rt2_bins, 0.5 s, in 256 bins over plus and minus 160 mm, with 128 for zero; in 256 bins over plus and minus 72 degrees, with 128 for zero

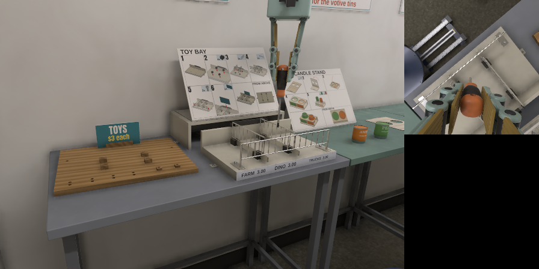R 546 -347 308, 2 0 -100, 67 -74 2, 31. Base. Camera 1182 393 411, -41 -86 -31, -90 43 0

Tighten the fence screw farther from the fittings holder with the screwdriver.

0 43 132 115 128 128 167 223 128 128 128
